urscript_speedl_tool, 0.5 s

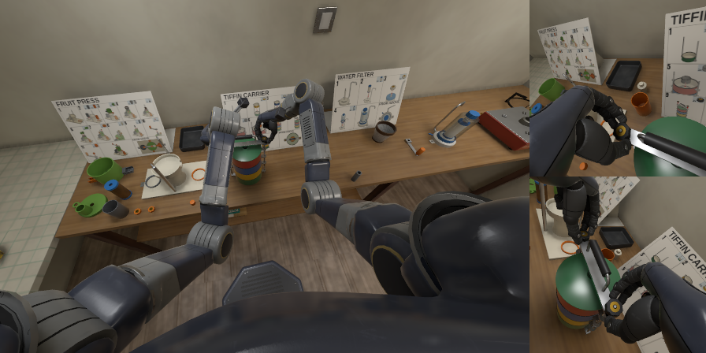R 0 504 497, -13 97 -18, -81 0 59, 24, tips 15 27 124, 24 66 125, 7 66 125, -10 40 66, -21 39 59. L -158 501 468, 13 97 19, 81 0 -58, 22, tips 15 -28 125, 24 -65 126, 6 -65 126, -10 -40 65, -22 -39 59. Base. Camera 744, 0 84 54, 100 0 0

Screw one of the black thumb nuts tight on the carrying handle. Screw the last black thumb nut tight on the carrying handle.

speedl(in_tool([0.003, -0.001, 0.002, -0.33, 0.00, 1.46]), a=5) # right
rq_move(240) # right
set_thumb([0.000, 0.017, -0.004]) # right
set_index([-0.002, -0.008, -0.003]) # right
set_middle([-0.001, -0.008, -0.001]) # right
set_ring([0.002, -0.002, -0.009]) # right
set_little([0.001, 0.002, -0.008]) # right
speedl(in_tool([-0.001, -0.003, 0.001, -0.34, 0.00, 1.48]), a=5) # left
rq_move(241) # left
set_thumb([0.001, -0.026, -0.006]) # left
set_index([-0.002, 0.015, -0.004]) # left
set_middle([0.000, 0.015, -0.005]) # left
set_ring([0.000, 0.001, -0.011]) # left
set_little([0.003, -0.002, -0.009]) # left
set_base([0.000, 0.000, 0.000])
